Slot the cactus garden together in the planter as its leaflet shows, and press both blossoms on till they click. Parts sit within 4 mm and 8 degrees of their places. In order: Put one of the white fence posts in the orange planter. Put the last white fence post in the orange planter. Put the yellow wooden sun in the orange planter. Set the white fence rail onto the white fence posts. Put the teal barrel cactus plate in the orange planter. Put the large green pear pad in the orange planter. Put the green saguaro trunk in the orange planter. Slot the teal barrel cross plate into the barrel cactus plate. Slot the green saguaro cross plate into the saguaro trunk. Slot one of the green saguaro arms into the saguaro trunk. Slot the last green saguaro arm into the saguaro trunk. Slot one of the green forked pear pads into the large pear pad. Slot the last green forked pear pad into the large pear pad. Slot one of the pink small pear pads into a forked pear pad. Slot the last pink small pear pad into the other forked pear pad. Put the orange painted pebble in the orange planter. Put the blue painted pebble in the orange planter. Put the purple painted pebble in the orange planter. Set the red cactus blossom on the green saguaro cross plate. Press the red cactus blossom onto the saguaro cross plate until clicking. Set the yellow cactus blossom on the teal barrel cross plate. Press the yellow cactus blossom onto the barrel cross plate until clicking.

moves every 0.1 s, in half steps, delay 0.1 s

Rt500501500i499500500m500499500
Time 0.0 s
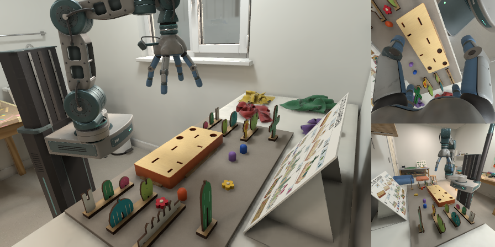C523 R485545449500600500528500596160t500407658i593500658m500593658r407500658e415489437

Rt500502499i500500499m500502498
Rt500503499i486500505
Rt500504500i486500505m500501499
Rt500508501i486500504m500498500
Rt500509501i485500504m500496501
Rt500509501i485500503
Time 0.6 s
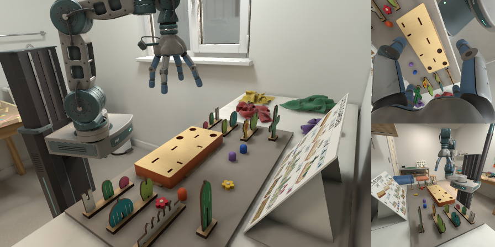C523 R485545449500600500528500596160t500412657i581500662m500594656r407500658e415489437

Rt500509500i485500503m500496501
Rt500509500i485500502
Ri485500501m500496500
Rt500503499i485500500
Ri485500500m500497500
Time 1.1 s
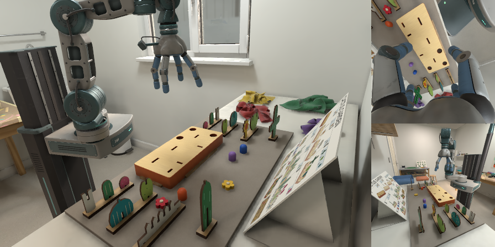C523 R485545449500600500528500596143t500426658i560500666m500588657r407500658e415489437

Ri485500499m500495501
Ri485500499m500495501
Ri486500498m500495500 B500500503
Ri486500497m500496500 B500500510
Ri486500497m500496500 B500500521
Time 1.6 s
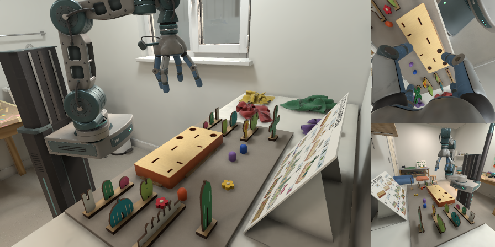C523 R485545449500600500528500596136t500427657i538500665m500582658r407500658e415489437

R500500502i486500496m500495500 B500500532
Ri486500496m500495500 B500500541
Ri487500495m500495500 B500500549
Ri487500495m500495500 B500500557
Ri487500494 B500500564
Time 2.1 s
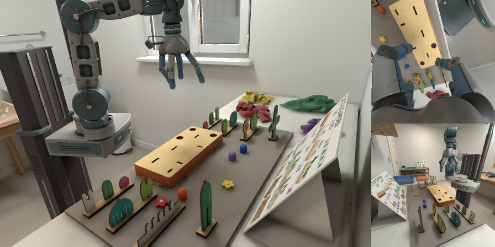C523 R488545463500600500516500599129t500427657i518500659m500576658r407500658e420489442

R500498502i487500494 B500500570
Ri488500493 B500500574
Ri488500493 B500500578
R500500500i488500492 B500500580
Ri489500492 B500500581
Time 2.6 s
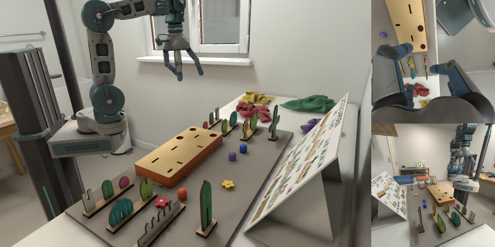C523 R489545492500600500489500599126t500427657i500500650m500573658r407500658e429489454

Ri489500491 B500500580
Ri490500491 B500500578
Ri490500491 B500500574
Ri493500492 B500500570
Ri495500494 B500500564
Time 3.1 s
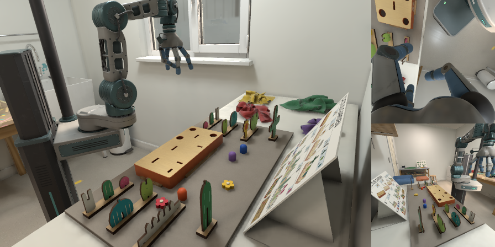C523 R480545524500600500460500592126t500427657i485500638m500573658r407500658e434489470

Ri497500495 B500500557
Ri498500495 B500500549
Ri498500496 B500500541
Ri498500496 B500500532
R502500498i498500496 B500500521
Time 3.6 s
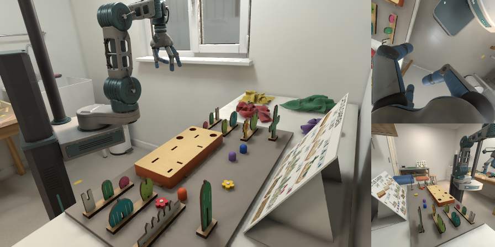C523 R468545544500600500442500582126t500427657i479500630m500573658r407500658e434489482

Ri499500496 B500500511
Ri499500496 B504500503
Ri499500496 B514500502
Ri499500496 B528500504
Ri499500496 B542500508
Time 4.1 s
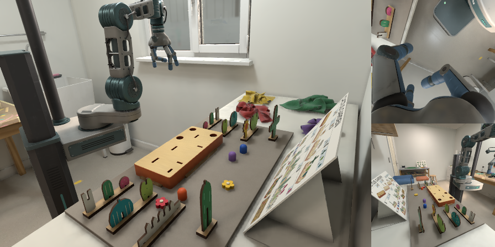C523 R467545548500600500439500579126t500427657i477500625m500573658r407500658e436489485

Ri499500496 B552501510
Ri499500496 B557501512
Ri499500496 B558501510
Ri500500496 B555500508
Ri500500496 B547500508
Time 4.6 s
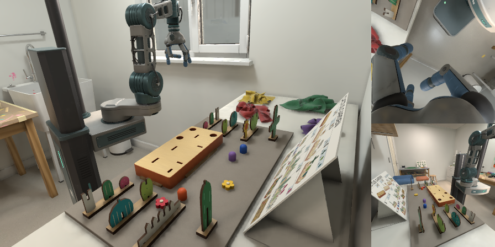C523 R486545569500600500436500577126t500427657i476500619m500573658r407500658e457489505

Ri500500496 B536500507
Ri500500496 B522500505
Ri500500495
Ri500500495 B501500495
R497498497i500500495 B499500487
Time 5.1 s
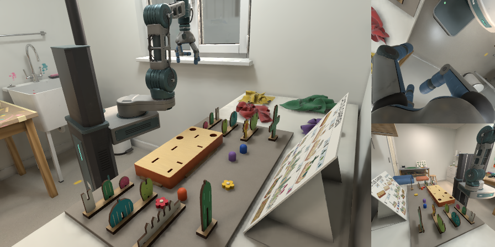C523 R498546582500600500434500575126t500427657i476500613m500572658r407500658e470489517

Ri500500495 B500500477
Ri500500495 B500500469
Ri500500495 B500500462
R502500500i500500495 B500500456
R502500498i500500495 B500500450
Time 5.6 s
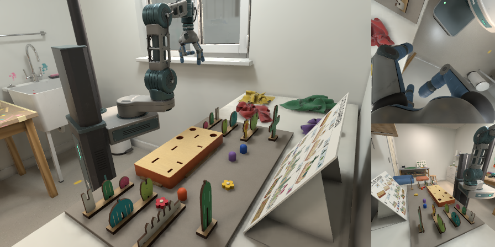C523 R504545574500600500441500581126t500427657i476500605m500572658r407500658e470489512

Ri501500495 B500500444
Ri501500496 B500500438
B500500432
B500500428
B501500424
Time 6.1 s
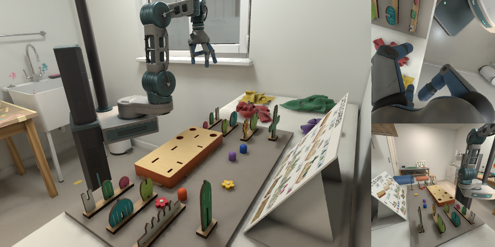C523 R516545553500600500460500592126t500427657i477500599m500572658r407500658e469489499

B501500421
B500500419
B500500417
B500500416
B500500416
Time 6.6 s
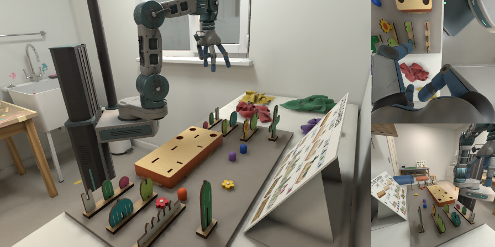C523 R524545521500600500489500599126t500427657i477500598m500572658r407500658e464489484

B500500418
B500500420
B500500422
B501500425
B501500429
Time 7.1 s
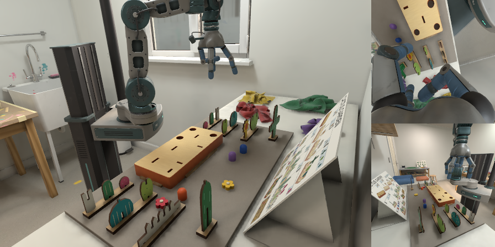C523 R523545487500600500520500598126t500427657i477500598m500572658r407500658e454489470

B500500434
B500500439
B500500446
B500500452
B500500459
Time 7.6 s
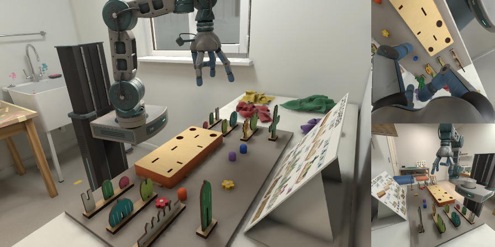C523 R515545461500600500543500590126t500427657i477500598m500572658r407500658e444489461

B500500466
B500500474
B500500482
R500498502 B500500490
hold
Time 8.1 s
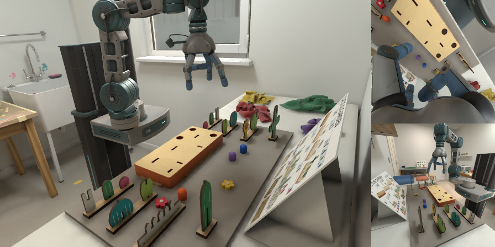C523 R508545450500600500554500584126t500427657i477500598m500572658r407500658e438489458

R502500502
hold
R500500500
hold
hold
hold
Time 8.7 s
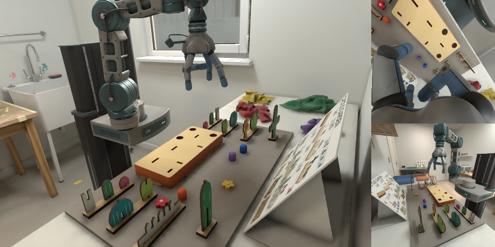C523 R508545450500600500554500584126t500427657i477500598m500572658r407500658e438489458

Rt500519500m500486501r497500498
Rt500521501r513500504
Rt500519501m500486501r514500505
Rt500515501m500486500r514500505
Rt500515501m500487500r514500504
Rt500515500m500488500r515500503
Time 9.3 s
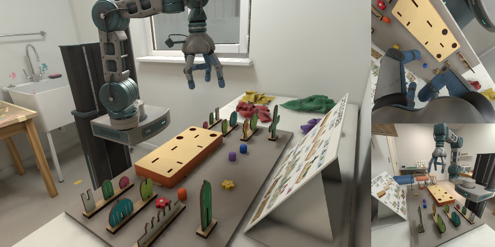C523 R508545450500600500554500584088t500450658i477500598m500557659r418500661e438489458

Rt500515499m500489500r515500503
Rm500490500r515500502
Rm500490499r515500501
Rm500490499r515500501
Rm500490499r515500500
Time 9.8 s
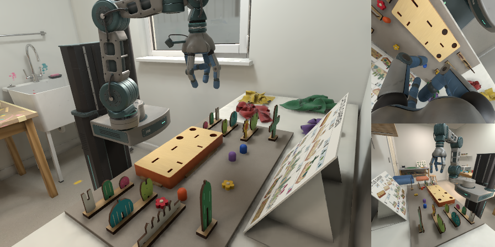C523 R508545450500600500554500584052t500469658i477500598m500541659r439500665e438489458

Rr515500499
R498500498r515500499
R484496485500502500500r514500498e485498507
R467492471500506500500r514500498e468498511
R448496450500514500500r514500497
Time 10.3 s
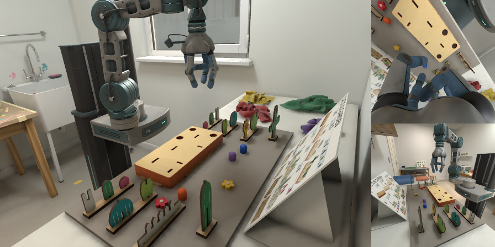C523 R507545448500600500555500584042t500470658i477500598m500531658r460500665e437489459

R430500438500524500500r514500497
R425504431500534500500r514500496
R428506434500538500500r514500495
R430510436500538500500r513500495
R430512434500540502500r513500494
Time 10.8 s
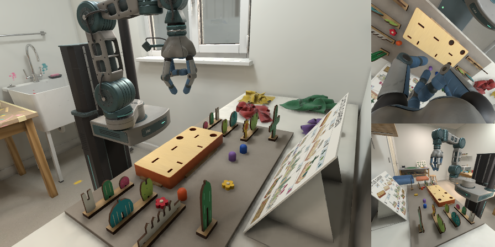C523 R490546433501600500573500569042t500470658i477500598m500531658r480500660e424489461

R430514436500540502500r513500494
R432516438498538500500r512500493
R432518438498538500500r512500493
R432522436500540500500r512500492
R434526435500540500500r511500492
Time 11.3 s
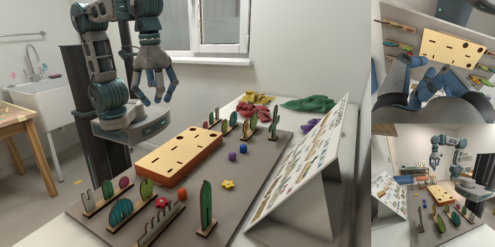C523 R471551416500600500592500539042t500470658i477500598m500531658r498500651e417489463

R434526437498538500500r511500492e489500488
R435528439498538500500r509500492
R433532439498540502500r508500493
R435536441498540502500r506500494
R437540441498538500500r506500494
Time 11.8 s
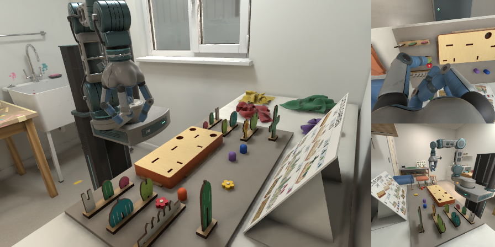C523 R453558399500600501600500503042t500470658i478500599m500531658r509500642e416489460

R438542442498538500500r505500494
R440546444500540500500r505500494
R443552447498540500500r505500494
R445560449498538500500r505500494
R450568454498538500500r505500494
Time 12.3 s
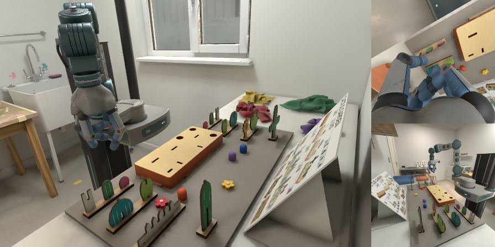C523 R437570384500600501595500467042t500470658i478500598m500531658r512500637e416490451

R458578458498536500500r505500493
R469586470498528500500r505500493
R479588480498518500500r505500493
R492572492r504500493
R500550498500502500500r504500493
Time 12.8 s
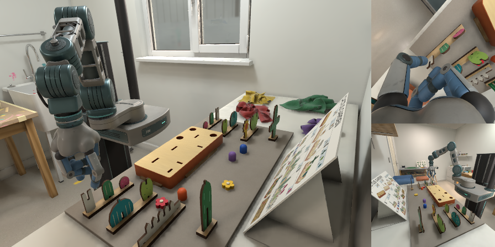C523 R426593374500600500581500442042t500470658i478500598m500531658r515500632e416495436

R502526502r504500493
Rr504500493
Rr504500493
Rr504500493
Rt500509501m500494501
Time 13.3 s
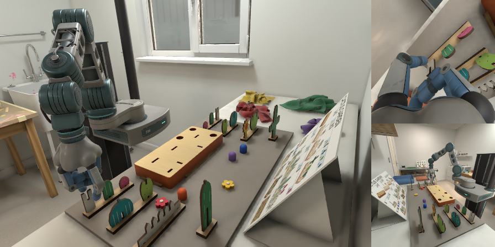C523 R426598374500600501581500442042t500470658i478500597m500531658r516500627e416495434

Rt500508502i499500502r504500494
Rt500508502
Rt500509500m500494500
Rt500512498m500494500
Rt500511498
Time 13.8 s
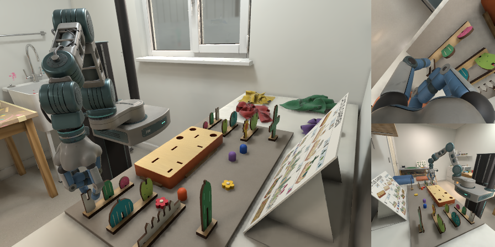C523 R426598374500600500581500442026t500479660i477500596m500525659r516500626e416495435

Rm500494500
Rm500494500
Rm500494500
Rm500494500
Rm500493499
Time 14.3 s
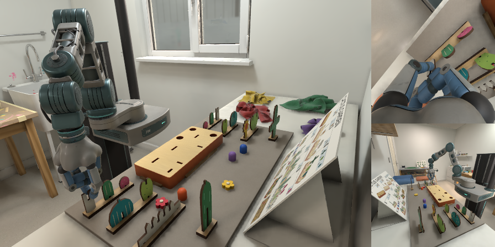C523 R426598374500600500581500442007t500490658i477500596m500516659r516500626e416495435

hold
Rm500493497
Rt500501499m500491496
Rt500502498m500490495
Rt500504497m500489494
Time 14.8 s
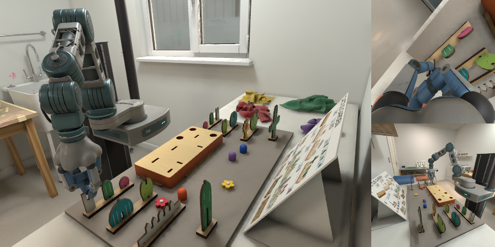C523 R426598374500600500581500442003t500489658i477500596m500511658r516500626e416495435

Rt500505497
Rt500507496m500491495
R500498500
R500486500
R502468502e491494516
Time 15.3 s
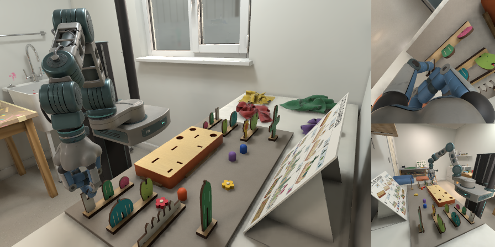C523 R426598374500600500581500442001t500489657i477500596m500510658r516500626e416495435

R508446506500492500500
R515432513500482502500
R529434518500472502500
R536448523500466500500
R539460526500464500500
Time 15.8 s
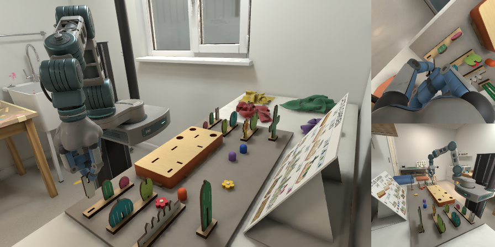C523 R430584376499600500588500452001t500489657i477500596m500510658r516500626e416492442

R542466531500462500500
R546472532500462500500
R549476534502462502500
R548480532502464502500
R551482534500464500500
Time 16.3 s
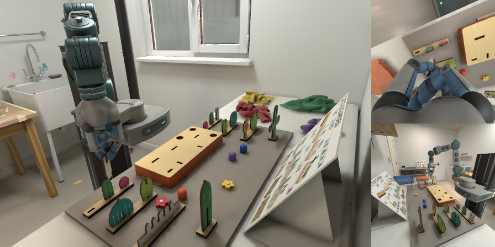C523 R441576384499600499599501484001t500489657i477500596m500510658r516500626e417490450

R551486535500462500500
R551490535500462500500
R551492535500464500500
R551494535502464500500
R551496535502462500500
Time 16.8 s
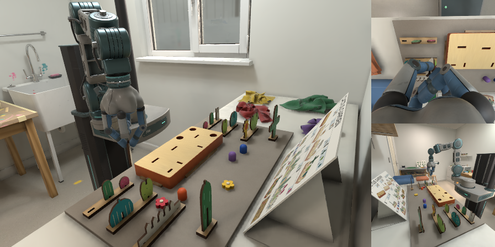C523 R455572393499600499598501518001t500490657i477500596m500510658r516500626e419489454

R553500535500462500500
R551502535500464500500
R551504535500464500500
R551510535500462500500
R551512535500462500500
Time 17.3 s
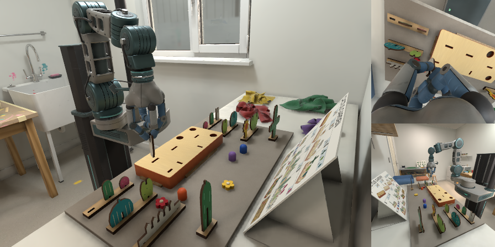C523 R469572403499600499586502551001t500490657i477500596m500510658r516500626e423489456

R549516534502464500500
R546522532502464500500
R544536531500466500500
R542546529500470500500
R527548520500482500500
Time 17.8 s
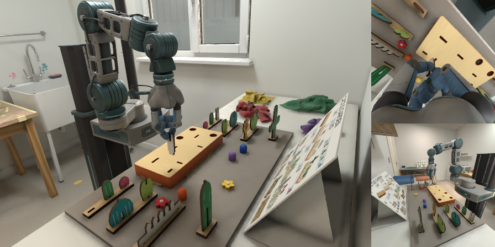C523 R481578412499600498565502576001t500490657i477500596m500510658r516500626e428489455

R512540509500492500500
R502524502
hold
hold
hold
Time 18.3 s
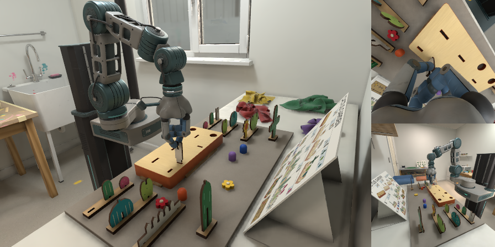C523 R485586415498600499557502582001t500490657i477500596m500510658r516500626e433490453

hold
R500502502
R500504502
R500506502
R500510500
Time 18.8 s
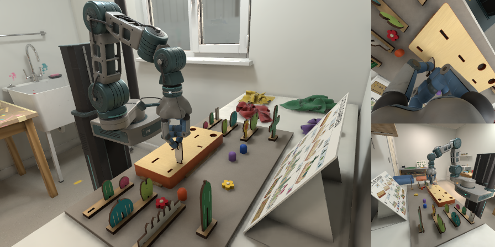C523 R485587415499600498558502582001t500490657i477500596m500510658r516500626e433490453

R500512500502500498500
R498512498503500495500
R495510497505500495500
R497510497
R500508498502500498500
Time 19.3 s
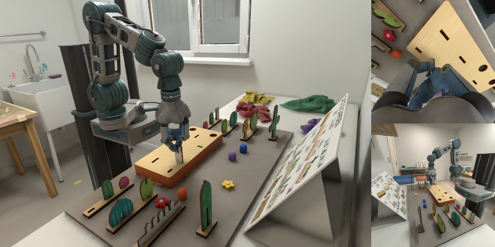C523 R485590415501600501558498582001t500490657i477500596m500510658r516500626e433490452

hold
hold
hold
Rt500492500m500506500
Rt500492499
Rt500492499
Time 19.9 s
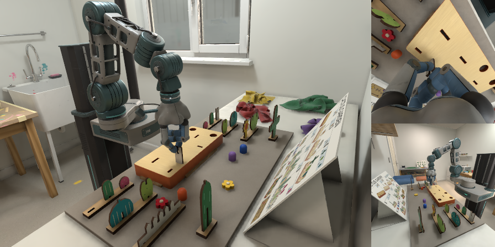C523 R485591414502600501558498582003t500489657i477500596m500510658r516500626e433490451

Rt500495500m500506500
Rt500499501
Rt500501501m500502500
Rt500502501
hold
